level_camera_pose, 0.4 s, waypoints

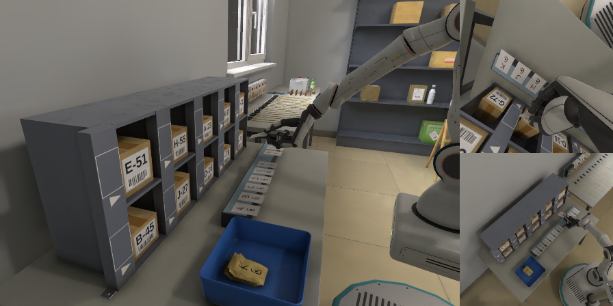R 166 335 1105, -93 16 32, 15 99 -4, 0, tips 22 57 176, 34 78 178, 9 79 178, -14 57 91, -30 56 83. Base. Camera 485, 0 36 93, 100 -1 0
R541584526407516532515599496000t500500500i500500500m500500500r500500500l500500500 B500500500

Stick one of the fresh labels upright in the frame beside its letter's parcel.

R537578532406494534495600503000l501500500
